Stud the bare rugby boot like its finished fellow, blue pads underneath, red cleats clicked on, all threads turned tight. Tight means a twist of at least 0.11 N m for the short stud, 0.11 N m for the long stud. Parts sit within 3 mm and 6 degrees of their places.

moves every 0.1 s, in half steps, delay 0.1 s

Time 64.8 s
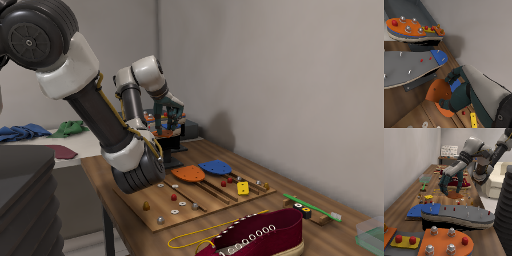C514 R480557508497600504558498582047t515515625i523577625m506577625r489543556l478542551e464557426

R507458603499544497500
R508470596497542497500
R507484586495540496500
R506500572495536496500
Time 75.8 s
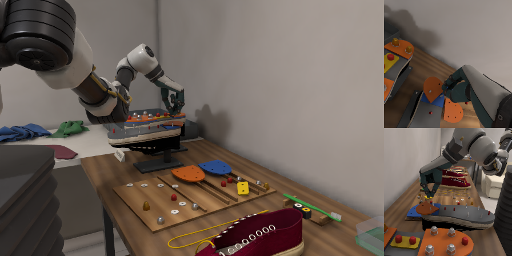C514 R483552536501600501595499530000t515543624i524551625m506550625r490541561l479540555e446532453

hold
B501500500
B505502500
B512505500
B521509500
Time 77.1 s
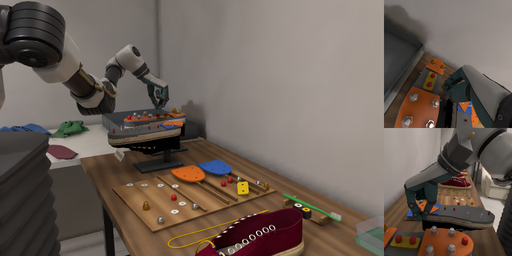C514 R466552568501600501595499530000t515543624i524551625m506550625r490541561l479540555e430532482

B537515501
B532513501
B526511500
B520508500
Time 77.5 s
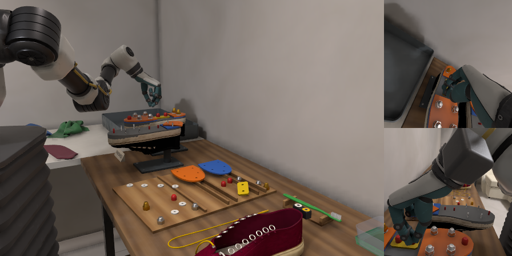C514 R458553583501600501595499531000t515543624i524551625m506550625r490541561l479540555e422532498

B512505500
hold
hold
hold
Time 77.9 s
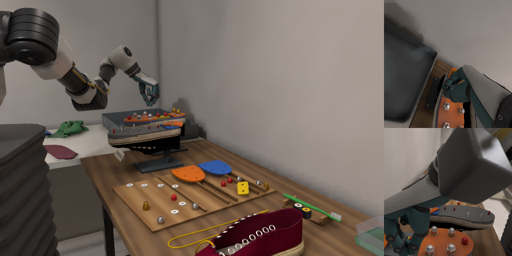C514 R456552586501600501595499531000t515543624i524551625m506550625r490541561l479540555e419533503

hold
hold
hold
hold
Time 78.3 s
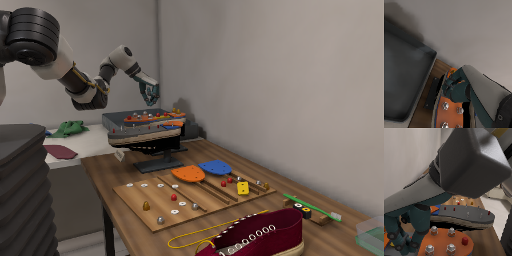C514 R456553586501600501595499531000t515543624i524551625m506550625r490541561l479540555e419532503

hold
hold
R499480496500492500500t500503499m500499499
R500466494499482502500t500490502i501510502m501511502r500500501l500500501
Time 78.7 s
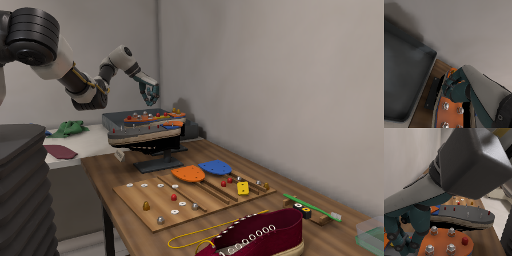C514 R456552586501600501595499532000t515543624i524551625m506550625r490541561l479540555e419532503

R510464484499466504500t500470502i502530502m501526502r500500502l500500502
R518472475497448503500t500458500i501539500m501536501
R525482466497434503500t500466499i499528499m500534499r500500502l500500502
R529486462497428503500i498518498m500521498r500500502l500500502
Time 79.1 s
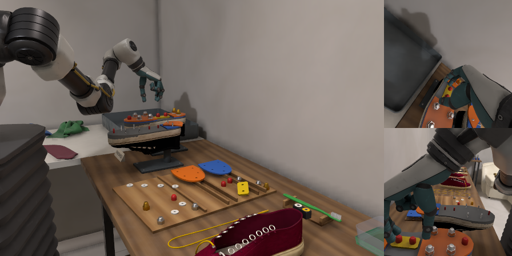C514 R459547583499600499583501556055t515511626i525583627m507580627r490541562l478540557e424535501

R530492458497426503500r500500502
R528494457497424503500r500500502
R525496456497424503500
R525496456497424501500l501499501
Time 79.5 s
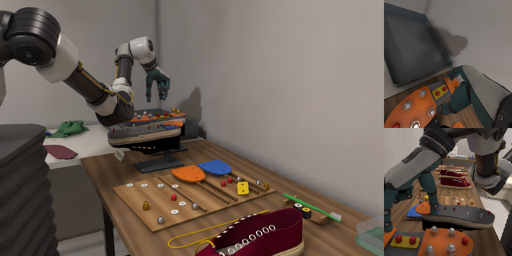C514 R465546575498600496543504590080t515499625i524594626m507594625r490541565l478540558e441541492

R525498456497424501500r500499501
R525498454499424502500
R527498450499424504500
R528498446499426504500
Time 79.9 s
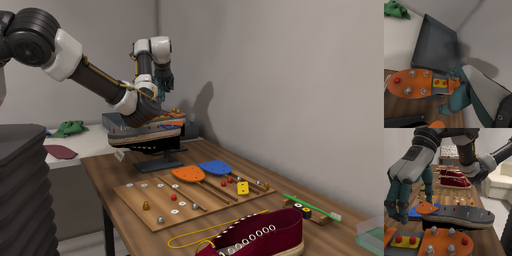C514 R471546565501600494484506599081t515499625i524594626m507594625r490540566l479539559e467536476

R527500444499426504500
R527500444501426504500
R527502444502426507500
R529504444502426505500
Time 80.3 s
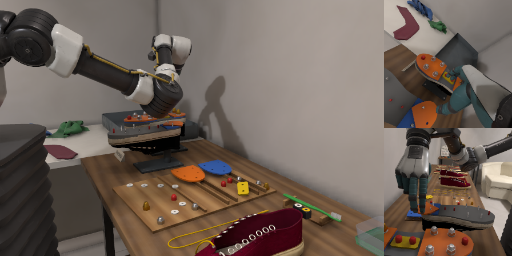C514 R476547555503600494442506581081t515499625i524594626m507594625r490540566l479539559e478528468

R527506442504426506500
R525506443505426504500
R523512449505432504500
R517518459503442503500
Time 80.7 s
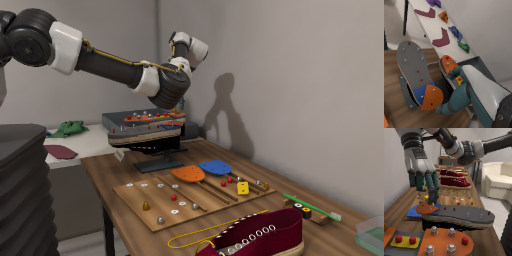C514 R482549543501600499407501536081t515499625i524594626m507594625r490540566l479539559e483521465

R510528474501460503500
R503532486501476503500
R500522494
hold
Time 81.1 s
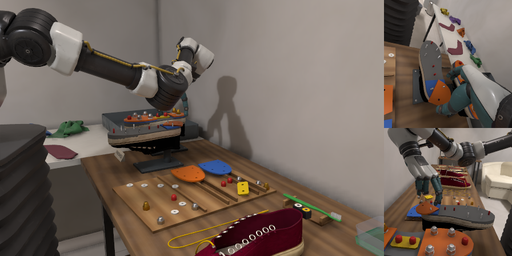C514 R484555540499600500401499516081t515499625i524594626m507594625r490540566l479539559e482523466

R497496497
hold
hold
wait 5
R496506499500498500500
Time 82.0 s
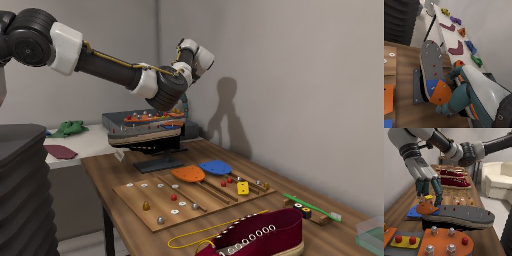C514 R484555540499600500401499516081t515499625i524594626m507594625r490540566l479539559e482523466

R496516499
R496522499
R499520497
R499514497
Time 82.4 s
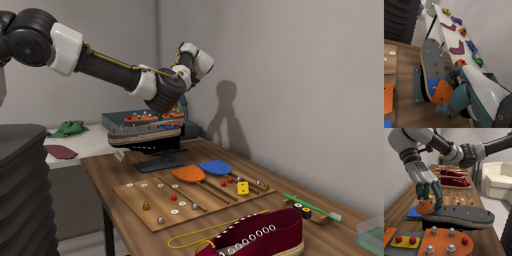C514 R484560540499600500401499515081t515499625i524594626m507594625r490540566l479539559e480525467

R499510497
R497506497
R497502497
hold
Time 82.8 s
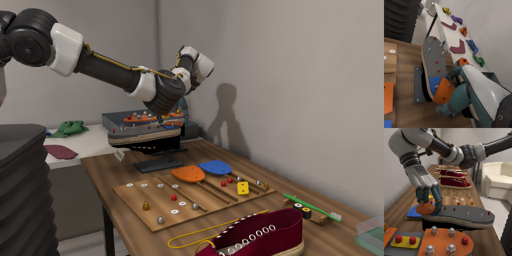C514 R484562540499600500401499516081t515499625i524594626m507594625r490540566l479539559e480526467

hold
Rt500504500i500496500m500495500
hold
Rm500495500
Rt500503500i500497500m500495500
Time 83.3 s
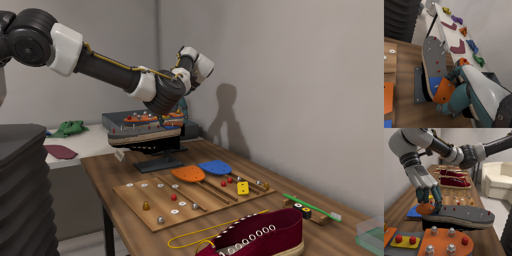C514 R484562540499600500401499516073t515503625i523591626m507590625r490540566l479539559e480526467

Rt500503500i500497500m500495500
Rt500503500i500496500m500495500
Rt500503500i500497500m500495500
Rt500503500i500496500m500495500
Rt500503500i500496500m500495500
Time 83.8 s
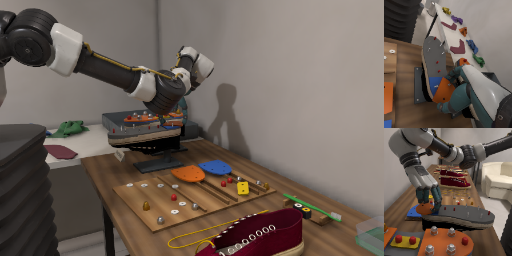C514 R483562540499600500401499516062t515507625i523585626m506583625r490540566l479539559e480526467

R499498497t500503500i500496500m500495500
Rt500504500i500496500m500499500
Ri500496500
Rt500504500i500496500
Rt500504500i500495500
Rt500504500i500500499m500499500
Rt500504500
Rt500504500
Rt500504500
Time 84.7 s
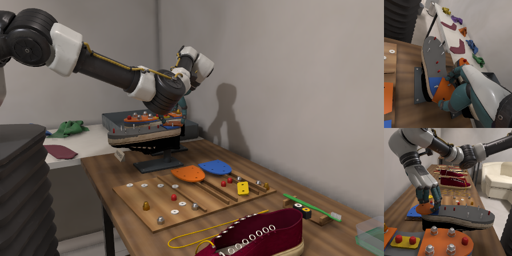C514 R484561540499600500401499516054t515514625i524582625m507584626r490540566l479539559e480526467

Rt500504500i500500501m500499500
Rt500504500
Rt500504500
Rt500504500m500499500
Rt500507499i500496499m500496499r500500499
Rt501516497i500492499m500491498r500500497l500500498
Rt502524495i499488498m499487497
Ri499488499r500500497l501500497
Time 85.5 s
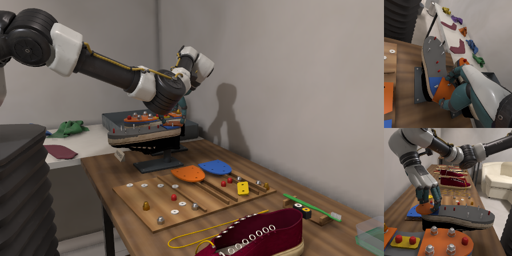C514 R484562540499600500401499516053t515515625i524582625m507584625r490540564l479539558e480526467

Rr500500497
Rr500500497l501501498
Rr500500497l500500498
hold
Rr500500497l500500498
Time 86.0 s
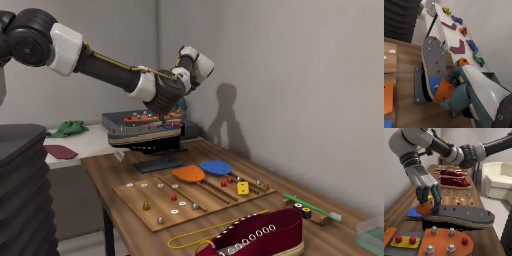C514 R484562540499600500401499516053t514515625i523581625m506584625r490540560l479539554e480526467

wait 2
R496496499r500501499l500501498
R496494499
R497490497
R497488497r499501499l500501499
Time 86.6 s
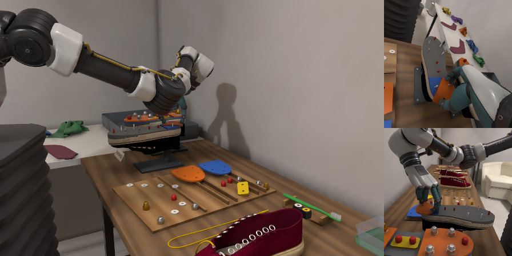C514 R484561540499600500401499516053t514515625i523581625m506584625r491541557l478541551e480526467

R499486497
R499486497
R499484497r500502499
R497482497
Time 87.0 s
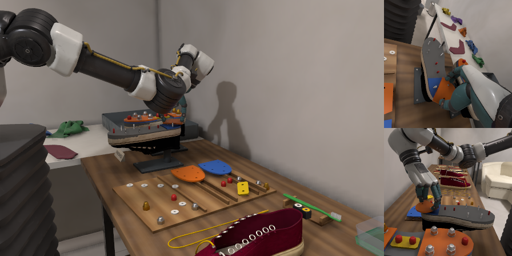C514 R484559540499600500401499516053t514515625i523581625m506584625r490542556l478541551e481525467

R497480497
R499482497
R499484497
R497488497501506498500
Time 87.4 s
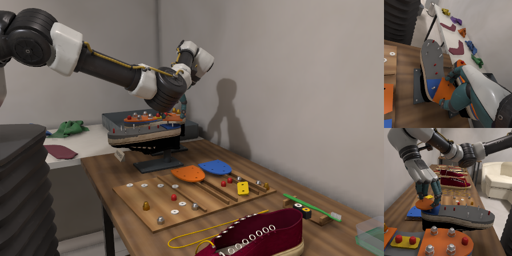C514 R484556540499600500401499516053t514515625i523581625m506584625r490543556l478541551e481524467

R495494496501514498500
R494496494500524500500
R495496492500532500500
R493496491500538500500
